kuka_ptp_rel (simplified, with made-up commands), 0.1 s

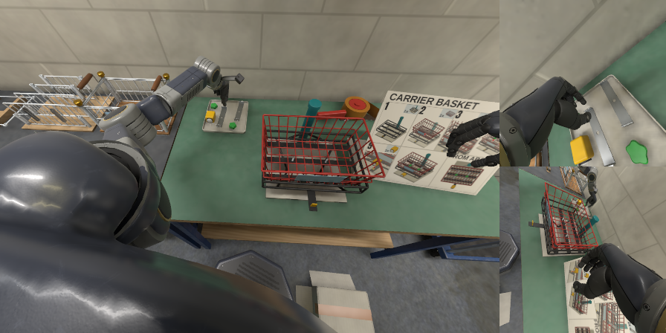R joints 52 82 -56 68 102 -99 -56, 525 -283 279, 0 0 -100, 26 97 0, 30, tips 15 24 124, 21 70 125, 4 69 125, -13 70 122, -27 72 109. L joints 51 69 -78 53 51 -52 26, 654 447 63, 0 0 -100, -94 -35 0, 9, tips 15 -30 124, 16 -64 126, 7 -44 74, -10 -40 66, -22 -39 60. Torso joints 622. Base. Head 28 58. Camera 95 32 618, 47 24 -85, 46 -89 0

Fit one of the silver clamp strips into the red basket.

R: PTP_REL {A1 0.10, A2 -0.05, A3 0.01, A4 0.11, A5 0.00, A6 -0.02, A7 0.00}
R: GRIP(30.0)
L: PTP_REL {A1 -0.63, A2 -0.46, A3 0.34, A4 -2.15, A5 0.49, A6 1.29, A7 -1.50}
L: GRIP(9.1)
